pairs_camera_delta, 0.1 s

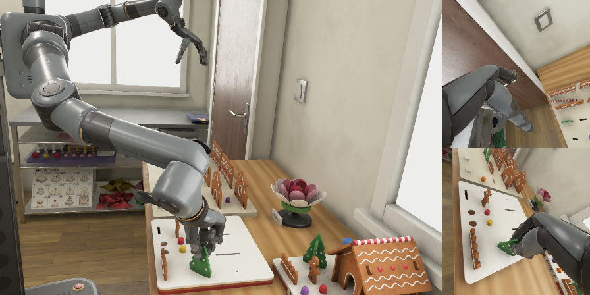R -45 226 762, -4 95 32, 52 -25 82, 2, tips 16 38 124, 24 56 125, 6 56 124, -14 43 56. L -121 -351 1421, -8 95 29, -88 7 -46, 96, tips 17 13 122, 29 -106 123, 6 -107 125, -18 -107 121. Base. Camera 513, 8 -95 -29

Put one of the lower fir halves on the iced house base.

R: position x=+0 y=-1 z=+0 grip=+2 thumb thumb_x=+0 thumb_y=-1 thumb_z=+0 index index_x=+0 index_y=+1 index_z=+0 middle middle_x=+0 middle_y=+1 middle_z=+0 ring ring_x=+0 ring_y=+0 ring_z=+0 | L: position x=+0 y=+0 z=+0 | base forward=+0 left=+0 turn_left=+0.0
